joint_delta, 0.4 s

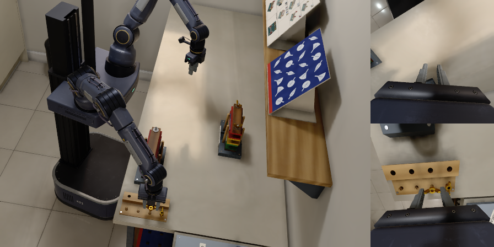R joints 29 53 -3 65 -19 53 53, 532 -485 56, 0 0 -100, 96 28 0, 41. L joints 6 21 16 105 -29 62 11, 430 201 242, 0 0 -100, 26 96 0, 24. Torso joints 570. Base. Camera 822 -1353 1535, -16 67 -72, 92 36 13

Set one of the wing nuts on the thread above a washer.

R447367525637467522416489 B500500500
